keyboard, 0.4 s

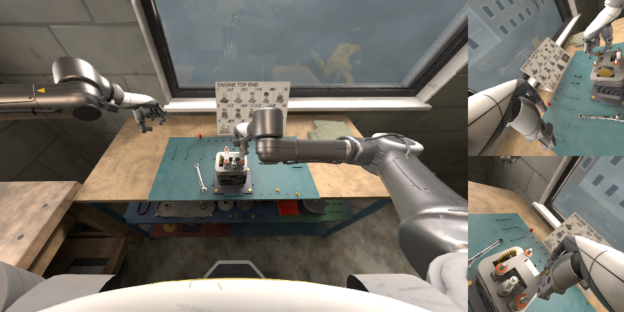R 31 461 422, 0 100 2, -39 -2 92, 2, tips 18 37 122, 19 63 123, 7 47 71, -11 45 62. L -286 372 447, 0 100 0, -58 0 -81, 13, tips 16 -30 123, 18 -72 124, 7 -47 80, -11 -44 71. Base. Head 0 50. Camera 668, 0 77 64, 100 0 0

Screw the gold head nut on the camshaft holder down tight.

R> d1 q46 z3 thumb 0 -3 0 index 0 4 0 L> d1 x1
